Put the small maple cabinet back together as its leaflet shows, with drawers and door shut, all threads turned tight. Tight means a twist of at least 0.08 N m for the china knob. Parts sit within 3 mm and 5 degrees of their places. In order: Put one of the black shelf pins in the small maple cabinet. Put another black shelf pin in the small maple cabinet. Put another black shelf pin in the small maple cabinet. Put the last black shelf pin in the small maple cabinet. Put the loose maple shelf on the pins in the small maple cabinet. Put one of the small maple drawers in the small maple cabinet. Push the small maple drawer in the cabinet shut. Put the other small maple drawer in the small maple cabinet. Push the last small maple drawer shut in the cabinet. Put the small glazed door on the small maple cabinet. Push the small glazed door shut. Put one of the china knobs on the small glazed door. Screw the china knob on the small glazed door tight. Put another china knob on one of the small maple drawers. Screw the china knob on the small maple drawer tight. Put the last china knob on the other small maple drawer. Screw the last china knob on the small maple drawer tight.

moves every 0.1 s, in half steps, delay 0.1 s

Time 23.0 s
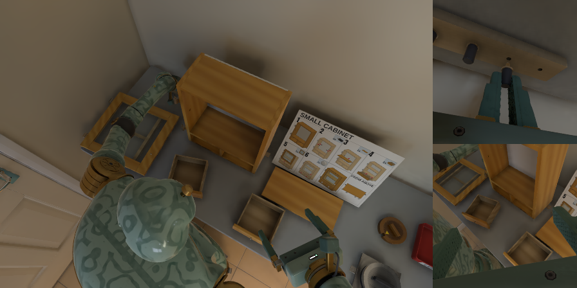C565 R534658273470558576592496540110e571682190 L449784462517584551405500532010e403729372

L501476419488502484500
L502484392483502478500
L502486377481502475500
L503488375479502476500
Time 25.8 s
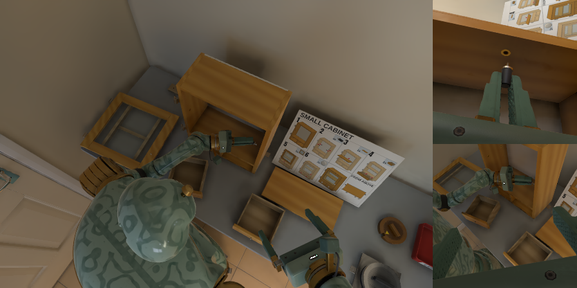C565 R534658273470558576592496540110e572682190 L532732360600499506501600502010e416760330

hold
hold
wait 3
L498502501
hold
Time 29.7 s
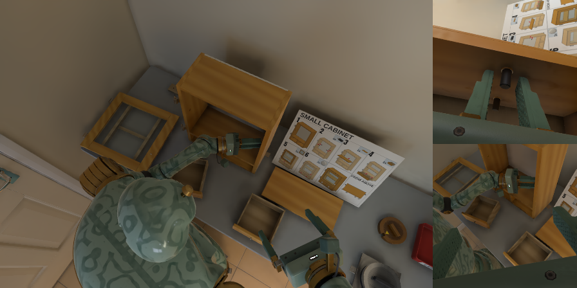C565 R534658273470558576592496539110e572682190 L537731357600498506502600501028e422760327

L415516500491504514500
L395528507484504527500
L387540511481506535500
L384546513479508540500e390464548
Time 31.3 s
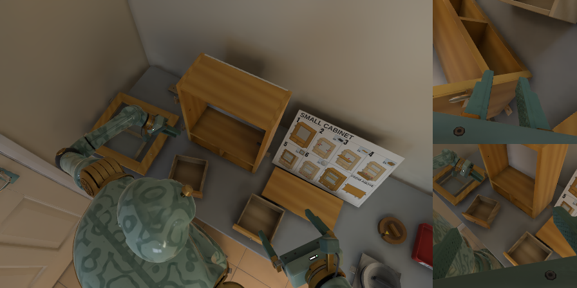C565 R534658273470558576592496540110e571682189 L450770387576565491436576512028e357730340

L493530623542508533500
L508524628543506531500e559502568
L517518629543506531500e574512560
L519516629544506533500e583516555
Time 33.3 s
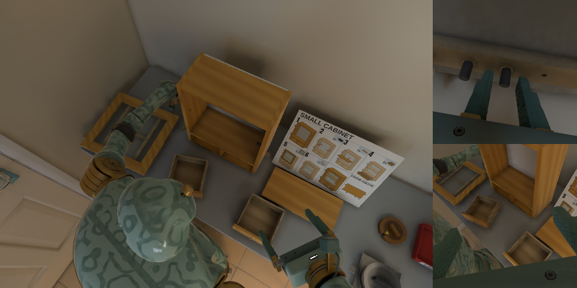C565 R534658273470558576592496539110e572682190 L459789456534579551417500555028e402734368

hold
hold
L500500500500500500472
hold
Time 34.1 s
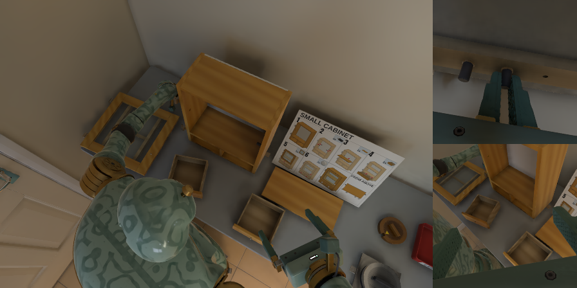C565 R534658273470558576592496540110e572682190 L459789457534579551416500555010e402734368

L500498500
L500492500
L500484500
L499474498
L497468497501500502500
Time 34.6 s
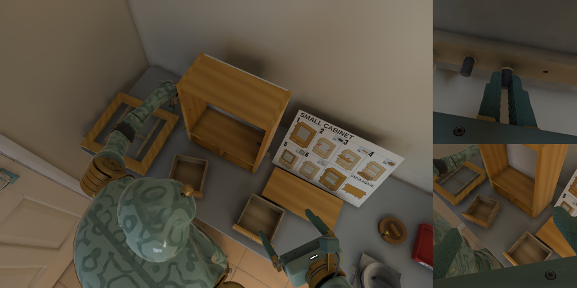C565 R534658273470558576592496540110e572682190 L459787457534579551416500555010e402734368

L487460485509500508500
L474454467520498511500
L457450442535496519500
L445450421548494527500e408522437
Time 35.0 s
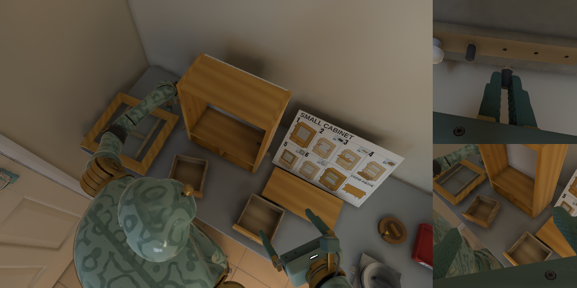C565 R534658273470558576592496540110e572682190 L455778452528574561416489553010e393734366

L441446411555494529500e416526425
L441444411555492529500
L438442408556492531500
L441440405557492532500
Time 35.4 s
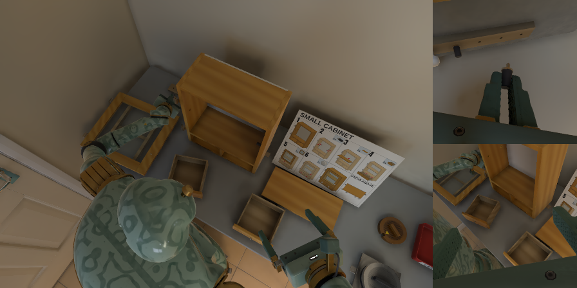C565 R534658273470558576592496540110e572682190 L442766432511549586420452537010e375738351

L460440399553492531500
L485440394549494529500e485522434
L519444396538494525500e513532451
L549450404526496520500e547548462
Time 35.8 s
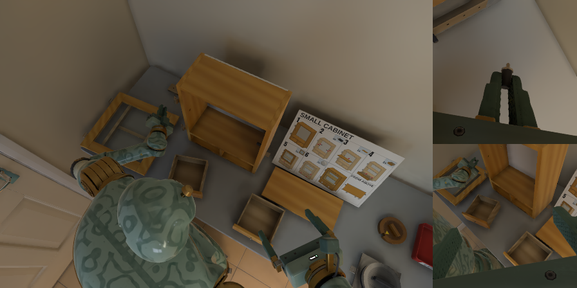C565 R534658273470558576592496540110e572682190 L435752410500515599433427511010e367742334

L573456410514496517500e570558468
L584460417509498513500e588556474
L588460418509500513500e595550475
L591462421507498515500e605544478
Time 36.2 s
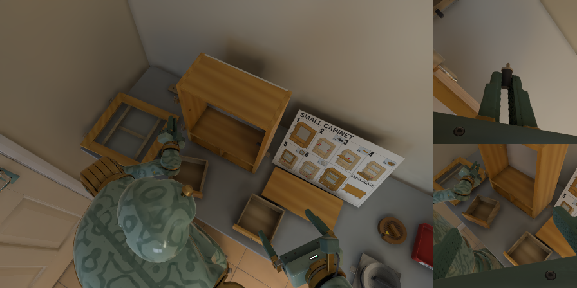C565 R534658273470558576592496540110e572682190 L451743391496505600441419502010e380753327

L597462437506494519500e623536486
L600462466507490523500
L591470519505484530500
L576480569503476534500
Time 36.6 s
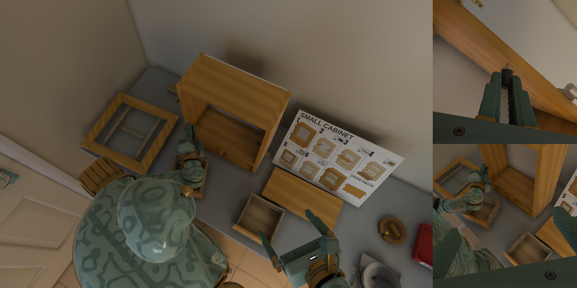C565 R534658272470558576592496539110e571682189 L471735380488499599454411494010e406761324

L557488596501476531500
L544492602501476528500e579470561
L535496592500480524500e565466557
L530496577497482521500e556466546
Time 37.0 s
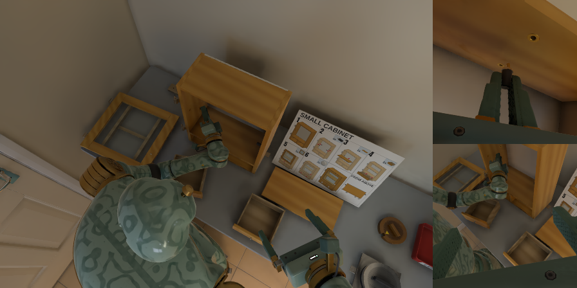C565 R534658273470558576592496539110e572682190 L483732400471493595478403486010e429757334

L523496560498486515500e544470533
L517498544499492511500
L508500525498496507500
L502500509
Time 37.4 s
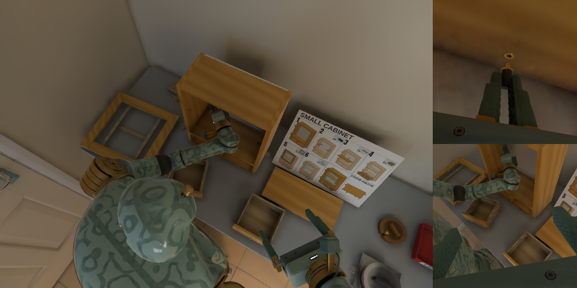C565 R534658273470558576592496539110e572682190 L488732412463490592490402485010e439751342

hold
hold
L492498507502500499500
L485496510
L485498510
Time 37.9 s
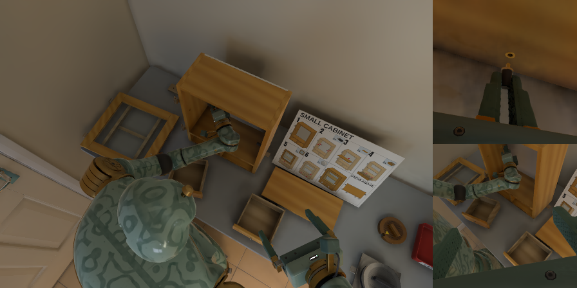C565 R534658273470558576592496540110e572682190 L488732413463490592490402485010e439750343

L487500506
L487500506
L485498507
L484498509
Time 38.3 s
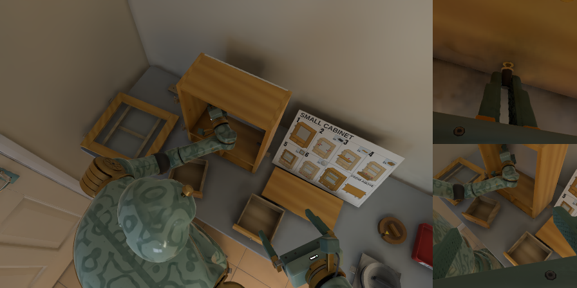C565 R534658273470558576592496540110e572682190 L485732415463490592490402485010e437751344

L482500510
L479500513
L476498515
L476498515
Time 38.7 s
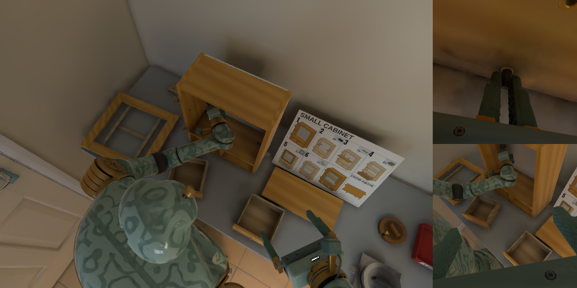C565 R535659272470558576592496539110e571682189 L484732415464490593490402485010e435751344

L478498514
L488498508
L497498503
L498498501
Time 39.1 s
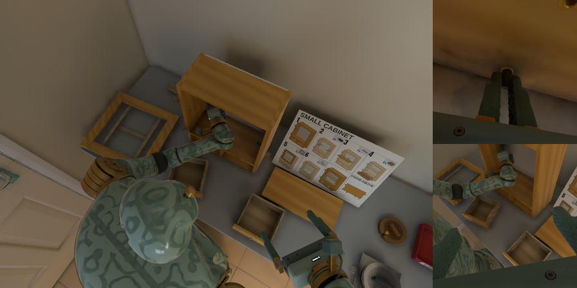C565 R535659272470558576592496539110e572682189 L484732415464490593490402485010e435751344

hold
hold
L497500500500500500500 B500500500
hold
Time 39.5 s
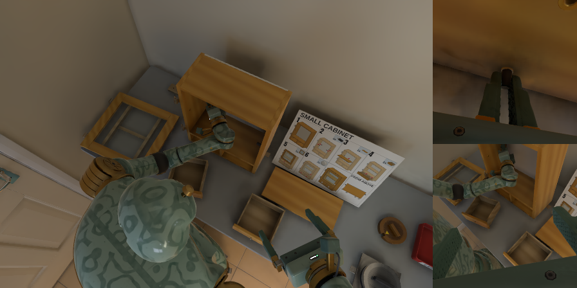C565 R534658273470558576592496540110e572682190 L484732415463490592490402485010e435751344

hold
L497500500
L497500500500500500518
hold
hold
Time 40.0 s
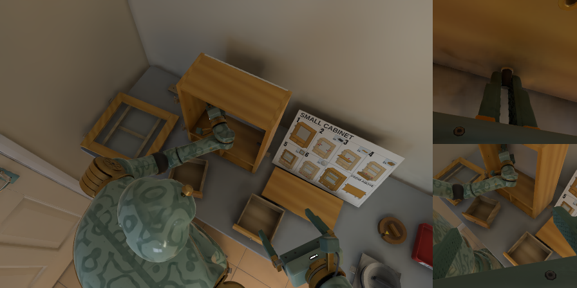C565 R534658273470558576592496540110e572682190 L483732415463490592490402485025e435751344

hold
L500498497
L506500476
L509506447500500497500
L491510420500508494500
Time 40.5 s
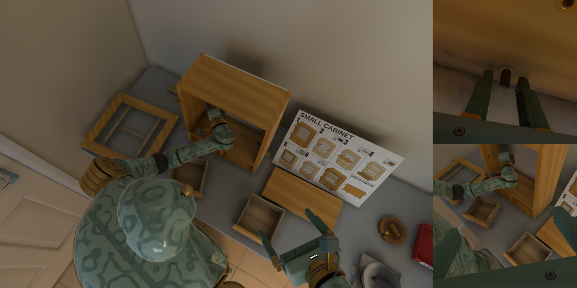C565 R534658273470558576592496540110e572682190 L484732413463490592490402485028e436751343

L463512405499518490500
L437514401497522487500e400538449
L427514404495524485500e389528451
L418518421493524482500e374516453
